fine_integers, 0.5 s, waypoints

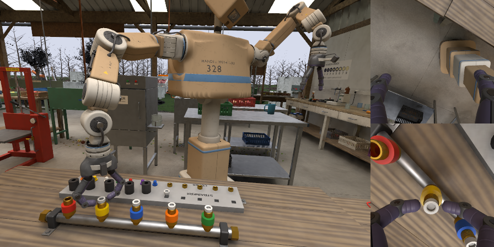R 332 -574 927, 0 0 -100, -25 97 0, 29, tips 0 -25 130, 0 21 130. L 303 359 1261, 0 0 -100, 0 -100 0, 126, tips 0 75 146, 0 -74 147. Base. Camera 848 -580 1275, -87 44 -23, 44 90 4
33212,-57449,92704,-3960,31139,18,2943,0,-2465,12964,0,2139,13005,30321,35878,126089,-31416,-6,29,12610,0,7457,14601,0,-7409,14653,0,0,0

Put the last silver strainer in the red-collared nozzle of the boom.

33154,-56889,94927,-3897,31161,36,3126,0,-2514,12949,0,2395,13013,30327,35858,126096,-31425,-7,11,12610,0,7458,14601,0,-7410,14652,5,16,2
